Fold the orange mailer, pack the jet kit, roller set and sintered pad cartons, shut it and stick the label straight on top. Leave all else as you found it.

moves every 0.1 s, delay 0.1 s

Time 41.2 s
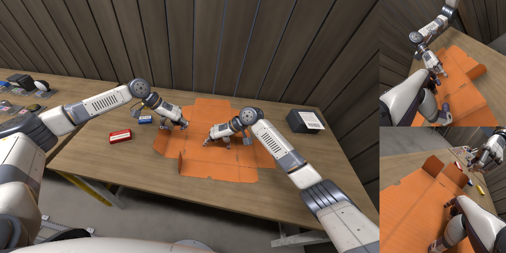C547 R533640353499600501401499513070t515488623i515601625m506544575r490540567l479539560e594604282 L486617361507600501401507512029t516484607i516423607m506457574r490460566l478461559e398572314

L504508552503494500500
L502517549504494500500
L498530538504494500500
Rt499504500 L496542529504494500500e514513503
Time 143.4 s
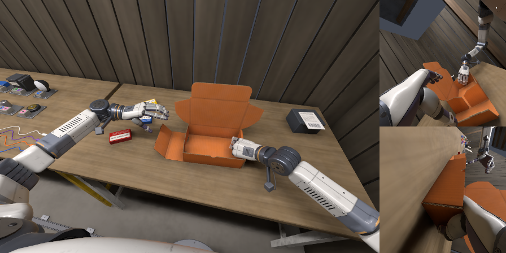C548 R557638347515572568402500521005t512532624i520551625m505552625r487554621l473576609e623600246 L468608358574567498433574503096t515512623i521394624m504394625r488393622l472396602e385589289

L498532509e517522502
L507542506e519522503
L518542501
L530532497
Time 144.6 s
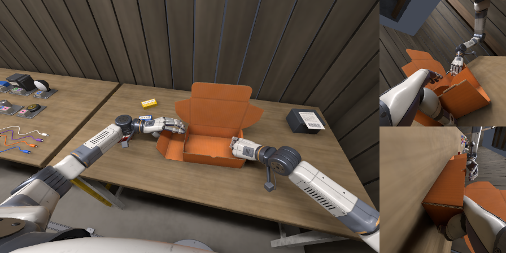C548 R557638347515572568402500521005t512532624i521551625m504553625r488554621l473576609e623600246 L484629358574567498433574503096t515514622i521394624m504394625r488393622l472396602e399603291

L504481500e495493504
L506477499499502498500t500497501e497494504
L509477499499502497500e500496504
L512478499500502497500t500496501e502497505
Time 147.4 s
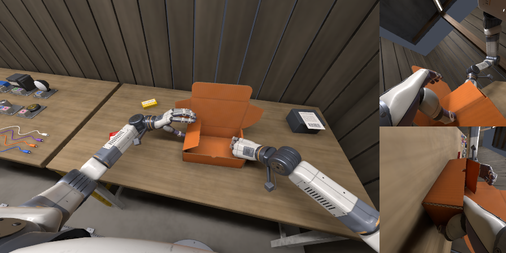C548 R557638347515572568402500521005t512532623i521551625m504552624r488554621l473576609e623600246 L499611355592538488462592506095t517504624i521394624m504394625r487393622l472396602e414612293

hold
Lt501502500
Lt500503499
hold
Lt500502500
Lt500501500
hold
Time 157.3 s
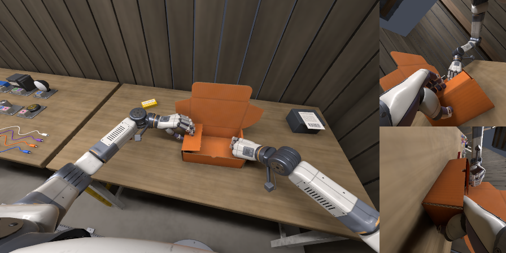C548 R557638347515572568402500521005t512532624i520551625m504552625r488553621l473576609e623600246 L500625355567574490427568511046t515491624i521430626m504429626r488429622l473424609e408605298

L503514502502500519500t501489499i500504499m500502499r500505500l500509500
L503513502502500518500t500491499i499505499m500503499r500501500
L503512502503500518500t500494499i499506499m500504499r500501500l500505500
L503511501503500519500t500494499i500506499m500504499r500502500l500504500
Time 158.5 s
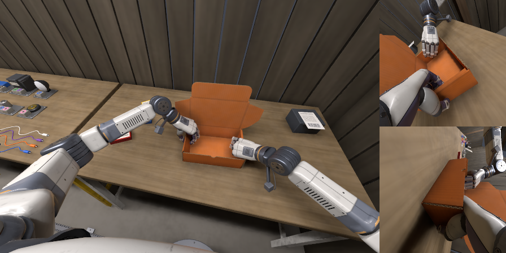C548 R557638347515572568402500521005t512532624i521551625m504552625r488553621l473576609e623600246 L500635356501600504401501514016t516471623i521440624m504439624r488436621l472440609e411591312

L498504500517500497500t500488497i499510497m500505499r500501500
L498504500517500497500t500487497i499512497l500502500
L498503501517500498500t501486496i499513496m501506498l500502500
L498503502517500498500t501484495i500514496m501507498r500501500l500503500
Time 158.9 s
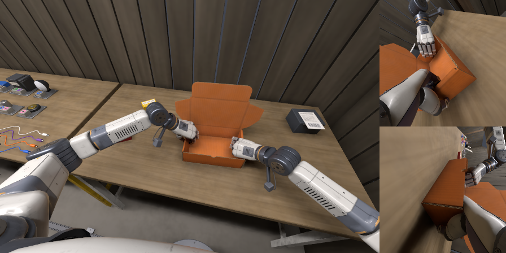C548 R557638347515572568402500521005t512532624i521551625m504552625r488553621l473576609e623600246 L499635356504596528401500514012t515468623i521441625m504440625r488437621l472443609e404592307

L498503502517500497500t502483495i500516495m501508498
L498503501518500497500t502482494r500501500
L498502501518500498500t502482494i498516494m500507497r500501500l501503499
L498502501518500498500t502481493m500507497r500502500
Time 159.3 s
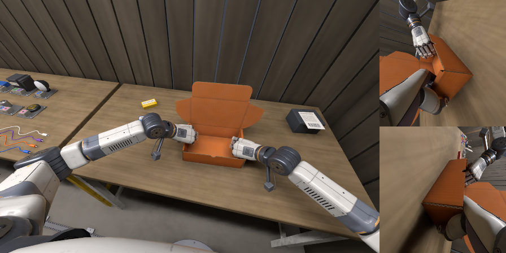C548 R557638347515572568402500522005t512532624i521551625m504552625r488553621l473576609e623600246 L499635356508584554401500514008t516466623i522443626m505443625r488438621l472445610e398595300

L498502502517500498500t502480492i498517493m500508496
L498501503512500498500t503477491i499519493m500510496r500502500
L498501503506500499500t503476490i499520492r500502500
hold
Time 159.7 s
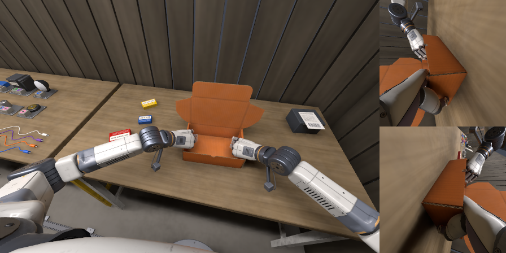C548 R557638347515572568402500522005t512532624i521551625m504552625r488553621l473576609e623600246 L499635356510571569401500514006t516465623i524444626m504444625r488440621l472446609e396598295

Ri499492496r500499500 Lt502474489i494519492m500509496r500502499
hold
Lt501472487i492518491r500502499l501502499
Rt502516495i500493498 Lt502474488r500501500
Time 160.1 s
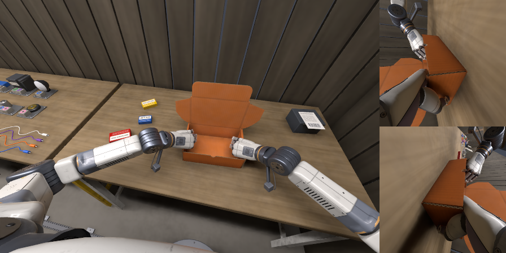C548 R557638347515572568402500522005t512531624i520551625m504552625r488553621l473576609e623600246 L499635356510571570401500514003t517465623i524446626m503446625r488442620l472446609e396598294

R501504500t502515496i500495498 Lt501481492i497515493m501506497r500500501
R501500500t502513496m500498499 Lt501486495i501512495m501505497r500499501l502502499
R501499500t501512497 L499505503t501490497i501510496m501504498l502501500
R500499500t501511497i500495498 L498510502t501492498i501509497
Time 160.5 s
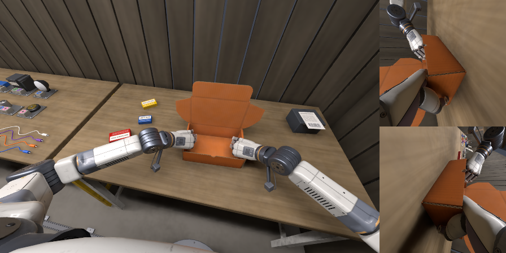C548 R557638346515572568402501522006t513532624i520551625m504552625r488553621l473576609e623600246 L499635356510570570401500515004t516465623i521446625m504445625r488442621l472446609e396598294

Rt501510497 L498513501t500493498i499508497m501503499
L498516502t501494498i500507497
R500501500 L497519502i500506498m500502499l500501500
Rt500510497r500499500 L497521502t502494498i500505498
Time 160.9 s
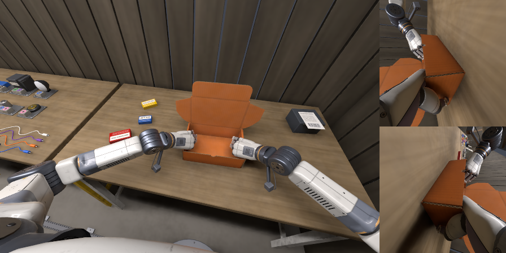C548 R557638347516571568402501522006t513531624i521551625m504552625r488553621l473576609e623600246 L499636357511570570401501515005t514467623i521447625m505446624r488442621l473446609e397599294

Ri500496498m500498499r500499500 L496524502t502494499
L496525502t503494499m500501500
Rt500509497 L496524502i500504499
Ri499496499 L495523503
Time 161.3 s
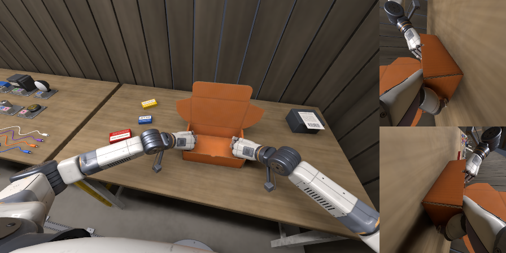C547 R557638347516571568402501522006t513531624i521551625m504552625r488553622l473576609e623600247 L500638357510572569401501514006t513468623i521448625m504446624r488442621l473446610e397599295

Lt503494499l500501500
L495521503
L495511503t503492499i499505499m500503500
L495498503t503492498l500501499
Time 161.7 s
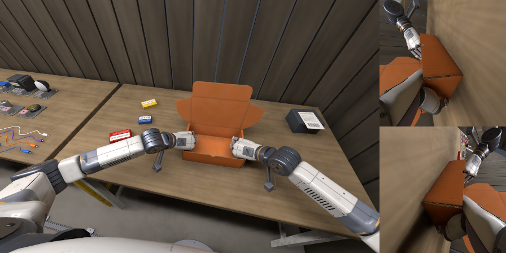C547 R557638347516571568402500522006t513531624i521551625m504552625r488553622l473576609e623600247 L499638357510573567401500514006t513468624i521448625m504446625r488442621l472447610e397599296

L496495504
L497496503
hold
hold
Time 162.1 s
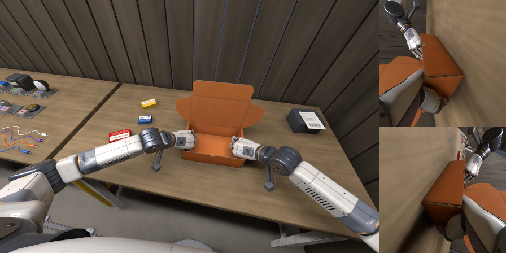C548 R557637347515571569402500521006t513531624i521552625m504553625r488553622l473576609e623600245 L499636356509572569401499514006t513468624i521447626m504446626r488442621l472446609e397598294

R502500500t500507498 L499497501t502494499
R502495499t500503499i500498499m500499499 L498491501t501497499i500502499m500501499l500501500
R501481495t500499500i500501500m500501500r500501500l500501500 L497474496t500501500i500499500m500499500r500499500l500499500
R500469492t500497500i500502500m500503500r500503500l500503500 L496457490t500503500i500497500m500497500r500497500l500498500
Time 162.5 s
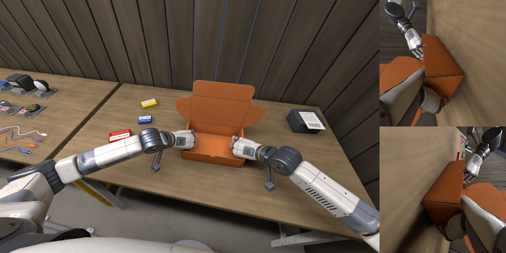C548 R557635346514571569402500521007t513532623i521553626m504553625r488553622l473576609e624598245 L499634356510571570401500514007t513468624i521447626m504446626r488442621l472446609e395597294

R500463490t500495500i500504500m500504500r500504500l500505500 L495450487499498499500t500505500i500495500m500495500r500495500l500497500
R500463489t501492500i500514499m500509500r499514500l500506500 L494453488498495498500t501513500i500484499m500486499r500490500l500480500
R501463490t501497501i500513499m501511500r500513501l500503500 L490463493496490496500t501523500i500474499m500476499r500477501l500470499
R502465489498500501500t502500501i500512499m501512500r500509500l500498500 L486475497495486494500t501528500i500468499m500472500r500470501l502460494
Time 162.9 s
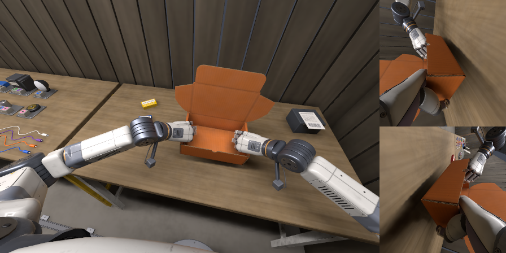C548 R557619342515571569402500521021t513525624i521562625m504561625r487562622l473581609e628592246 L496614351507572569400502509025t514477624i521437626m504436625r488434621l472433610e392592296

R508470488493501505500i500503500m500506500l500494500 L481485500494484494500t501518500i500476500r500478500l501480497
R514477488488501508500t501501500i500499500m500501500l500492500 L477491502494483494500t501508500m500486500l501495499
R519485488486501510500l500491500 L476496505494483494500i500496500l499502501
R523491487485501510500 L475500506494484494500
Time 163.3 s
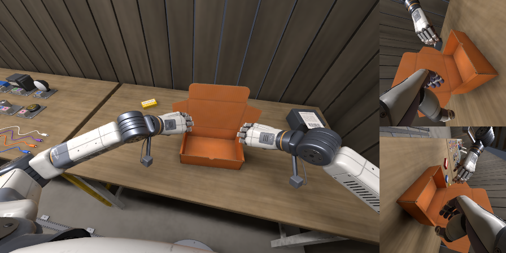C548 R561607336509579560403494522027t515527624i521568625m504568625r487568622l472575609e634583243 L487608351498578563402511484074t515499624i521408626m504410625r488408621l473407607e388591292

R525494487485501510500 L475501506494484494500t500499500m500499500
R525495488485501510500 L475502506494483494500
R525496488484502510500 L475502508494483494500
R525497487484502510500 L476502511494484494500
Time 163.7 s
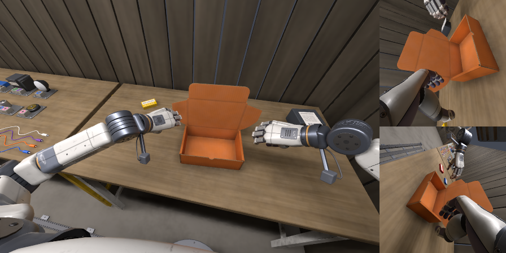C548 R570605331498590543404486525026t515527624i521568625m504568625r487568622l472570609e637576239 L477608354492583555409517462075t515498624i521408625m504408625r488408621l473406607e385590288

R526497487485501511500 L477502513494484495500
R525497488485501511500 L478501514494483495500
R526497488485501510500 L479501517494483494500
R523498488486501509500 L482501520494484494500
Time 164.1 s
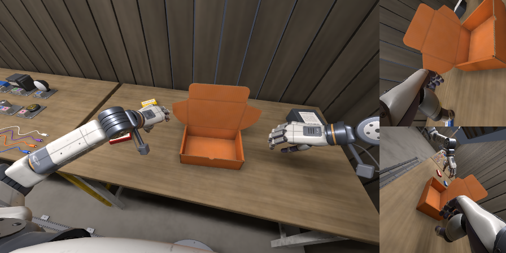C548 R580604324484596522408477531026t515526624i521568625m504568625r487568622l472570609e639571234 L467609358487589545423519439075t515498624i521408625m504408625r488408621l472406607e383590285

R514499493491501506500 L483501522494484494500
R505500498 L485501522494483494500
L485500523494483495500
L486500524494484495500
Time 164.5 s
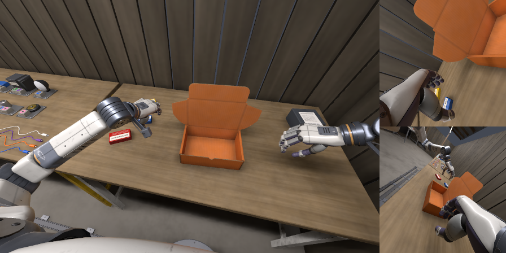C548 R587603321475596509410474536026t515526624i521568625m504568625r487568622l472570609e640570232 L458610368486594531446519418075t515498624i521408625m504408625r488408621l472406607e387593289

L486500524494484494500
L486501523495484494500
L486501524495483494500
L485502524494483494500
